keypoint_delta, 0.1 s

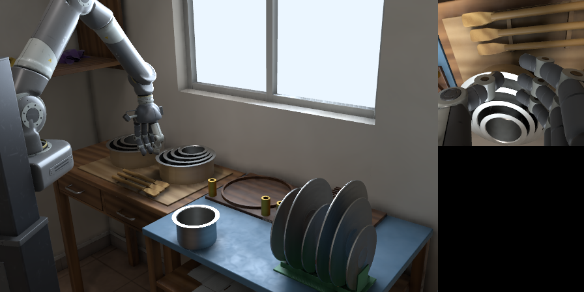R -274 573 1600, 8 99 -12, -63 14 76, 19, tips 0 -22 176, 30 20 178, 0 20 178, -30 20 178. Base. Camera 721, -1 34 94, 100 4 0

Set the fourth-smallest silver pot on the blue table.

R482500548507500503496500505t500500500i500499500m500501500r500500500 B500500500
